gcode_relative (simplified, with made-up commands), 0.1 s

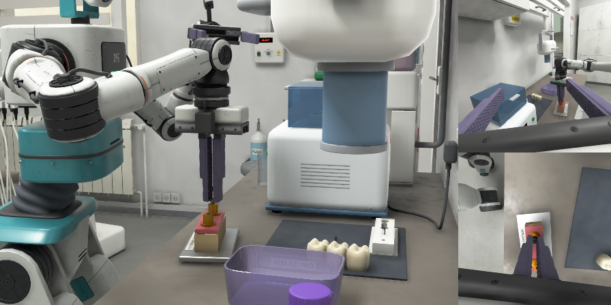R 394 -271 933, 0 0 -100, 97 -26 0, 9. L 395 175 1230, 35 -93 -7, -93 -35 7, 128. Base. Camera 512 -1358 1203, -8 98 -17, 100 8 -1

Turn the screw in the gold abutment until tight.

T1 G91 G1 X0.3 Y0.0 Z-0.1 A0.0 B0.0 C-12.1 S0.0
